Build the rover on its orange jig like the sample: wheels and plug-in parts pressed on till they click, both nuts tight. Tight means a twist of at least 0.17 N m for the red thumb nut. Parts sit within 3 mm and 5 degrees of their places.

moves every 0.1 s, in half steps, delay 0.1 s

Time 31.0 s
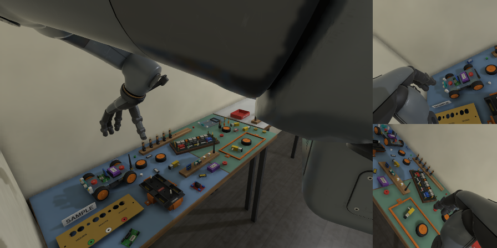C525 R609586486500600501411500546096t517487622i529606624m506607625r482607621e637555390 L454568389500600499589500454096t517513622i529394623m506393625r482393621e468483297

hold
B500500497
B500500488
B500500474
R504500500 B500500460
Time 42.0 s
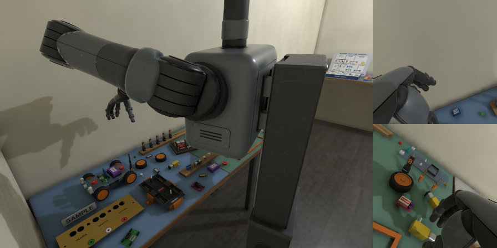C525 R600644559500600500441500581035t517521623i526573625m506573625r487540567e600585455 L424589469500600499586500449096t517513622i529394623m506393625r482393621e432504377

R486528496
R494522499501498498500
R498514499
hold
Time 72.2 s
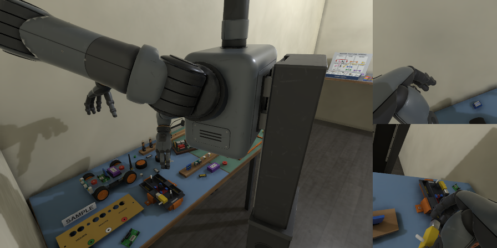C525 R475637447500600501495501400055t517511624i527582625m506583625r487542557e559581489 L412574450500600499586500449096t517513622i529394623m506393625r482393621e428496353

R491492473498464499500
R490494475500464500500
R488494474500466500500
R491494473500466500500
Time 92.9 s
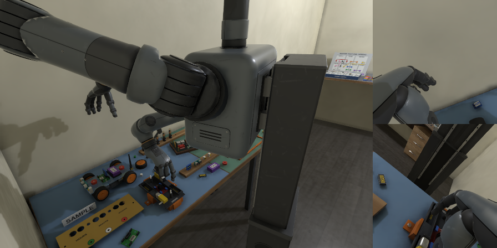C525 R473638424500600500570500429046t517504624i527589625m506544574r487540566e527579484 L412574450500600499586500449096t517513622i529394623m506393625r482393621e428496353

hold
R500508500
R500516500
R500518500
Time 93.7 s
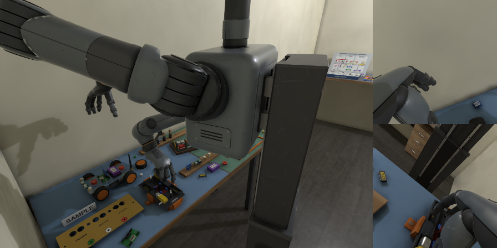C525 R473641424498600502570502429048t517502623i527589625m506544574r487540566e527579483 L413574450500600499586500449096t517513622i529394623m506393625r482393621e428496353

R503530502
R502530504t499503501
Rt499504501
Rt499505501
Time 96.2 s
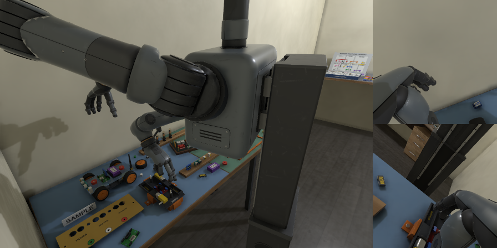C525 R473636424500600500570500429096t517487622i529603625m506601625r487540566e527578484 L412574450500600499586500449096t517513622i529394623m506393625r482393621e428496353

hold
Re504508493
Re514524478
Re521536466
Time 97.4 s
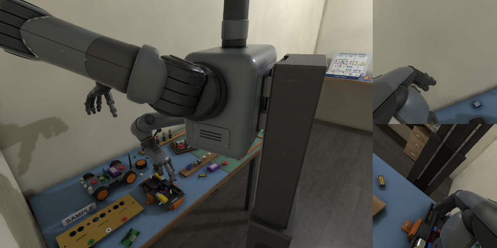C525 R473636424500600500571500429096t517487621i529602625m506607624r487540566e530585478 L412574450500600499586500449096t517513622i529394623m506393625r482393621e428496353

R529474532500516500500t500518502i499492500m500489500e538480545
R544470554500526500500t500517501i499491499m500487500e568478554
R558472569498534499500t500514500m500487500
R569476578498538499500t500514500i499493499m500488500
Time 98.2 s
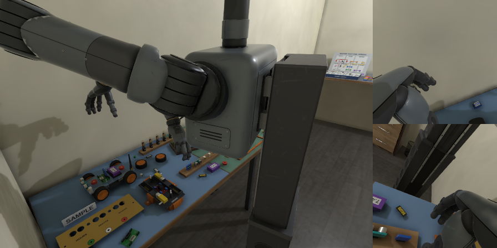C525 R496626450500600500535500406044t517518623i526579625m506578624r487540566e564574494 L412574450500600499586500449096t517513622i529394623m506393625r482393621e428496353

R579492577498534499500i500495500m500496500e617442493
R583494575499532497500t500502500e611430489
R585496572501534498500t501509499i500494499m500494499r500500499
R587498568501534498500t500501500i500499500m500499500r500500501
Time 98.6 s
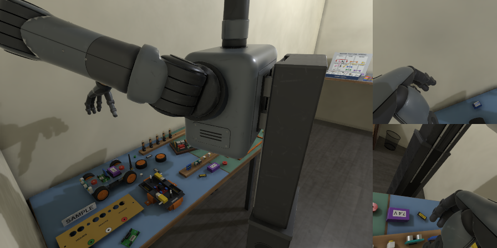C525 R513624466500600500510500401036t517520623i526572625m506573624r487540566e590561494 L412574450500600499586500449096t517513622i529394623m506393625r482393621e428496353

R591500566501532498500i500501500r500500501
R592502564500534500500
R594506561500534500500e575462433
R596510558501536498500m500501500
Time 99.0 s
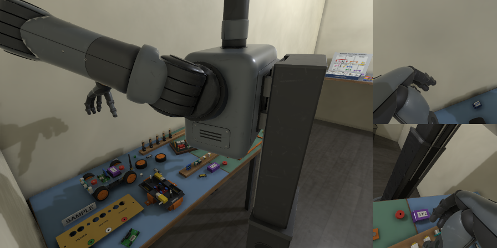C525 R532624480499600500485500401034t517521623i526572624m506572624r487540567e609544486 L412574450500600499586499449096t517513622i529394623m506393625r482393621e428496353

R597514556501536498500
R597524553501538498500e544512421
R593534548499538497500e533540417
R581552541499534497500e517546435
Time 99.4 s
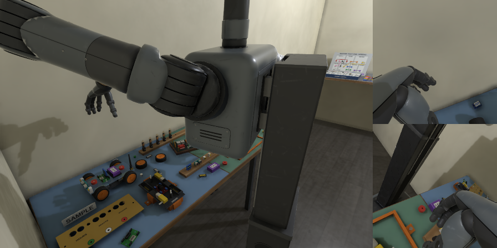C525 R553628492499600500458500409035t517521623i526572624m506573624r487540567e622542469 L412574450500600499586500449096t517513622i529394623m506393625r482393621e428496353

R564568530501528498500e503534464
R538568519501516498500
R516552508501506498500
R503528502
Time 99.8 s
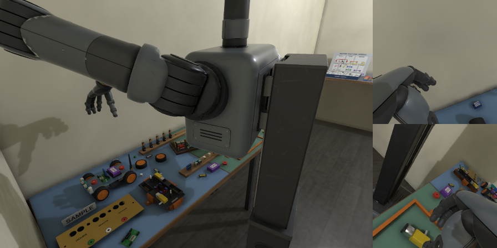C525 R565641498500600500443500418035t517521623i526572624m506573624r487540567e624550460 L413574450500600499586500449096t517513622i529394623m506393625r482393621e428496353

hold
R498500499500500500500
R499500497
hold
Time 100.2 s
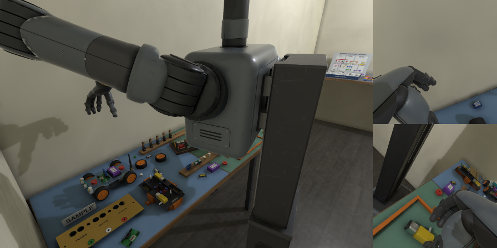C525 R565643498500600500443500418035t517521623i526572624m506573624r487540567e623552460 L412574450500600499586500449096t517513622i529394623m506393625r482393621e428496353

hold
R506514494502504501500
R512526489502506501500
R512530489
R505526496
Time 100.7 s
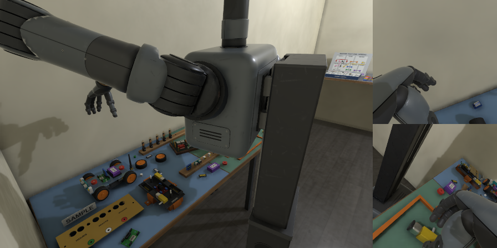C525 R566646496500600501441500419035t517521623i526572624m506573624r487540567e623553458 L412574450500600499586500449096t517513622i529394623m506393625r482393621e428496353

R500516500
hold
hold
R501500498
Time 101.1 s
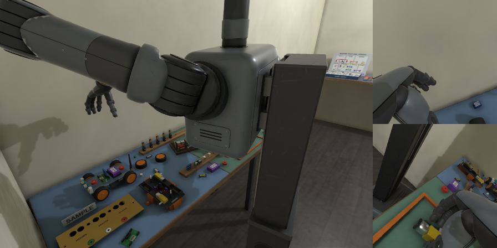C525 R567650496500600501441500419035t517521623i526572624m506573624r487540567e622555458 L412574450500600499586500449096t517513622i529394623m506393625r482393621e428496353

hold
hold
Rt500505500i500495500m500495500
Rt500511500i499490500m500489500
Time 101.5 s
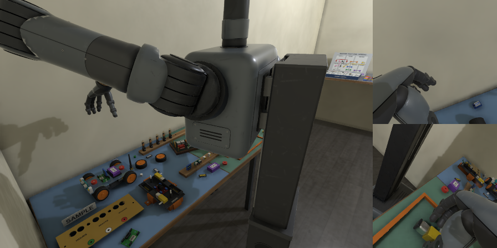C525 R567650496500600501441501419035t517521623i526572624m506573624r487540567e622555458 L412574450500600499586500449096t517513622i529394623m506393625r482393621e428496353

Rt500512500i499489500m500488500
Rt501505499i500498499m500498499r500500499
Rt503521493i499490497m500491496r500500497
Rt505539480i498480492m500483491
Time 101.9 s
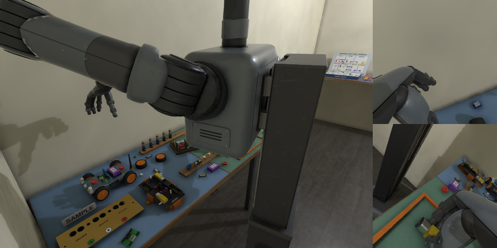C525 R567650496500600501441501419017t517530624i525564625m506563624r487540567e622555458 L412574450500600499586500449096t517513622i529394623m506393625r482393621e428496353

Rt507546472i498473488m500478488r500500497
Rt507544473r500500497
Rt508544472i498472487m500476487r500500497
Rt509544473r500500497
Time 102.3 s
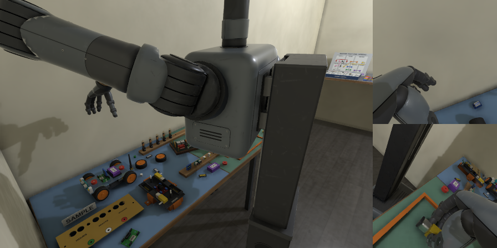C525 R567650496500600501441501419012t516535622i525564624m506562623r487540563e622555458 L412574450500600499586500449096t517513622i529394623m506393625r482393621e428496353

Rt508542475i498473488m500477488r500500497
Rt508540477i498475489m500478489
Rt507537480i498476490m500480490r500501497
R500488500t507534482i498478491m500482491
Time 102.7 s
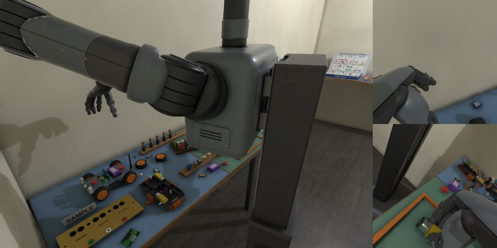C525 R567650496500600501441501419012t516534622i525564624m506562624r487540559e622555458 L412574450500600499586500449096t517513622i529394623m506393625r482393621e428496353

R499468502t506533484i498479492m500483492
R490446501t506532485i498480492r500501499
R478426498500502500500t505531485
R459418498t505531486m500484493r500502499e507496485
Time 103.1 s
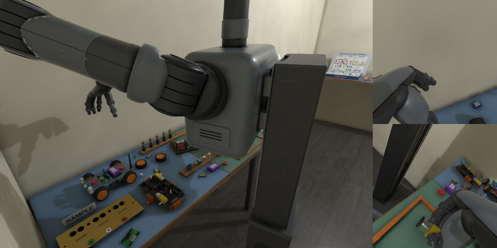C525 R566644496500600501441501419012t516534622i525564624m506562624r487541557e624552457 L412574450500600499586500449096t517513622i529394623m506393625r482393621e428496353

R438424497500502500500e499512494
R420438492500504500500t506532484i498479492m500483492
R409452488
R405464483500504500500
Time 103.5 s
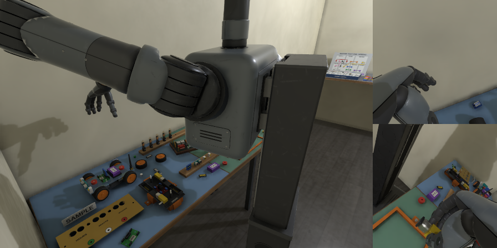C525 R554628495500600501439501420012t516534622i525563624m506562624r486543556e624552457 L412574450500600499586500449096t517513622i529394623m506393625r482393621e428496353

R401474478499504502500
R400482471499504502500
R401484466
R403488463500502500500
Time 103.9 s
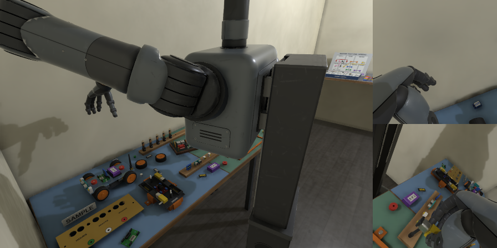C525 R533622490500600501437501422012t517534622i525563624m506562624r486543556e619555466 L412574450500600499586500449096t517513622i529394623m506393625r482393621e428496353

R405492460499502502500
R406494453499504502500
R407494449
R410496444
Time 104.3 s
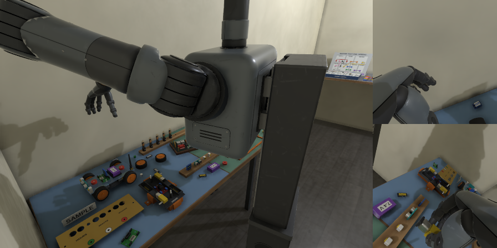C525 R512620482501600500436500423012t517534622i525563624m506562624r486543556e609561477 L412574450500600499586500449096t517513622i529394623m506393625r482393621e428496353

R412498441501502503500
R415500435501504503500
R417500432
R421502430499502502500
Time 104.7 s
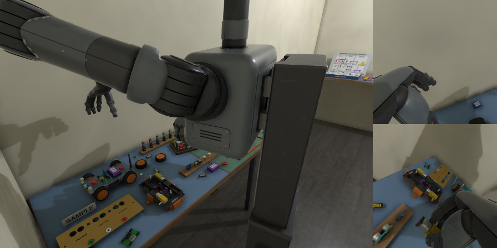C525 R493620469500600501434501425012t517534622i525563624m506562624r486543556e595569485 L412574450500600499586500449096t517513622i529394623m506393625r482393621e428496353

R424504425499502502500e423554495
R428506420499504502500e423556483
R430508419e424552478
R436510418502502501500e426546475
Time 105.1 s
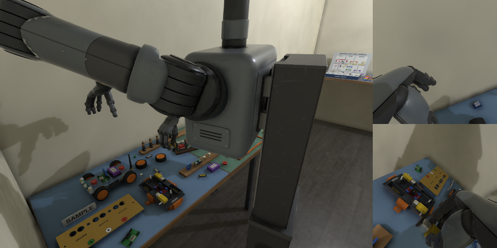C525 R477621454500600500433500426012t517534622i525563624m506562624r486543556e578580485 L412574450500600499586500449096t517513622i529394623m506393625r482393621e428496353

R440512415502504501500e429542467
R443518413499504502500
R449524412499504502500
R456532416499504502500
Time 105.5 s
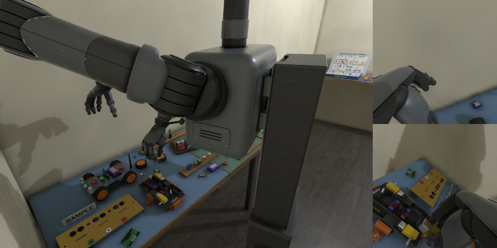C525 R463624436500600500431501428012t517534622i525563624m506562624r486543556e562589479 L412574450500600499586500449096t517513622i529394623m506393625r482393621e428496353

R462544422499504502500
R473550441
R486548465
R497536486
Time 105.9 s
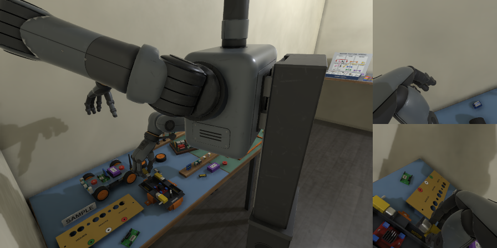C525 R455632419500600500429500429012t517534622i525563624m506562624r486543556e552594470 L412574450500600499586500449096t517513622i529394623m506393625r482393621e428496353

hold
R502504501
hold
hold
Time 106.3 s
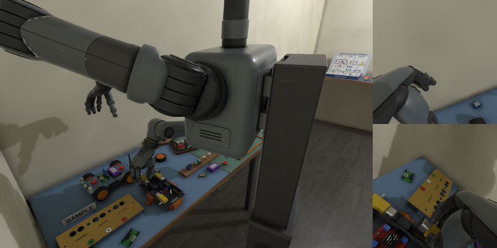C525 R454637418500600500429500429012t517534622i525563624m506562624r486543556e552595468 L412574450500600499586500449096t517513622i529394623m506393625r482393621e428496353

R501504498496498502500
R503508499491496506500
R504512500489494507500
R506512499488492509500
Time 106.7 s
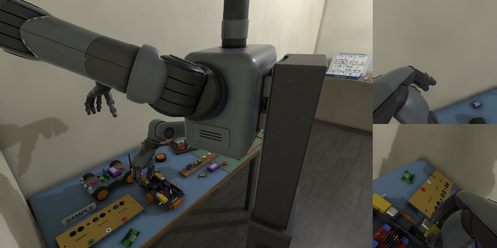C525 R454638417498600497430496428012t517534622i525563624m506562624r486543556e553595469 L412574450500600499586500449096t517513622i529394623m506393625r482393621e428496353

R504512500488492509500
R503512499489494507500
R501512498
R502514501
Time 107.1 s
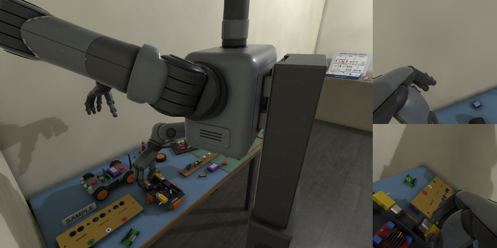C525 R455641417492599488435486426012t517534622i525563624m506562624r486543556e556594470 L412574450500600499586500449096t517513622i529394623m506393625r482393621e428496353

R502508504
R500502507
R498500511t505532484i498479491m500484492
R498502511503500499500
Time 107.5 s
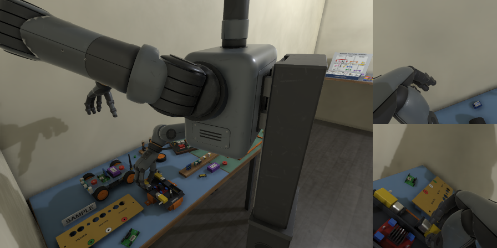C525 R455642418492599487435485426012t517534622i525563624m506562624r486543556e556594471 L412574450500600499586500449096t517513622i529394623m506393625r482393621e428496353

R497504505510500495500
R496506500518500490500
R493508496518500490500t505534484i498478491m500483492
R496510495515500491500
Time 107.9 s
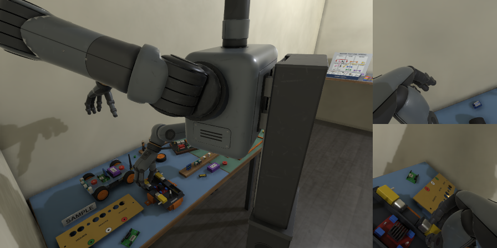C525 R455643418496600493435492424012t517533622i525563624m506562624r486543556e554594471 L413574450500600499586500449096t517513622i529394623m506393625r482393621e428496353

R497510498509502494500
R497510498
R498510499501500498500
hold
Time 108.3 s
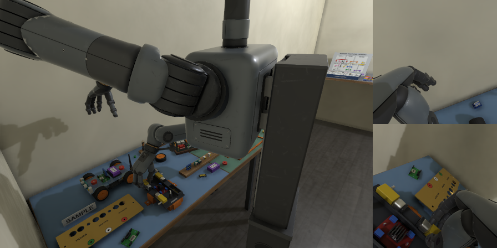C525 R455644418500600500434500425012t516533623i525563624m506561623r486543556e551594469 L413574450500600499586500449096t517513622i529394623m506393625r482393621e428496353

hold
Rt502518494i499489497m500492497
Rt500501500i500500501m500499500
Rt500499500i500501500m500501500
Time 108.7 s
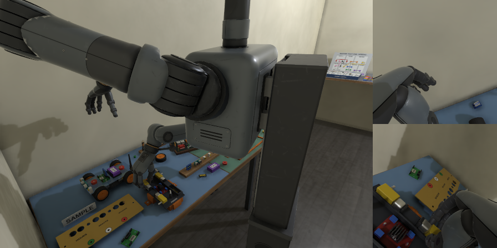C525 R455644418500600500435500424013t516532623i525563624m506561624r486543556e550594469 L413574450500600499586500449096t517513622i529394623m506393625r482393621e428496353

Rt500499500i500502500m500502500
Rt500499499i500502499m500502500
Rt500499499i500503499m500503500
Rt500495500i500505500m500506501r500498504
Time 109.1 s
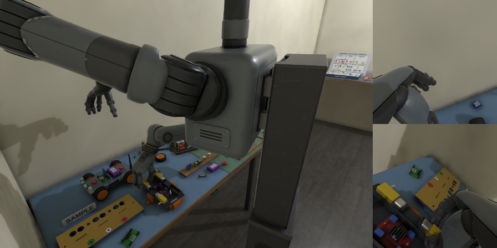C525 R455644418500600501435500424018t516530623i525565624m506563623r486543556e550594469 L413574450500600499586500449096t517513622i529394623m506393625r482393621e428496353

Rt500494501i500503501m500507501r500499505
R500494500t501494501m500507501r500499505
R500476500t501497501m500505501r500499505
R494470499500504500500t500500501m500503501r500499505e497502493
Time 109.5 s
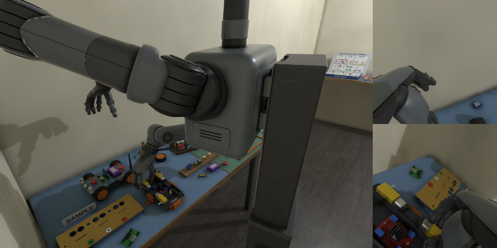C525 R455643418500600500435501424029t517524623i525569625m506570624r487542561e550594469 L412574450500600499586500449096t517513622i529394623m506393625r482393621e428496353

R484476492500510500500t500502500m500499500r500499504
R477488488500514500500m500497500
R474500489500514500500
R481510493500510500500r500500501
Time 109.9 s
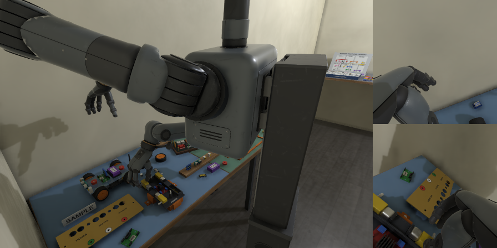C525 R451639416500600500429501429028t517525623i525569625m506570625r487540566e549595467 L412574450500600499586500449096t517513622i529394623m506393625r482393621e428496353

R490518496
R497522498
R497524498t499507500
R497526498
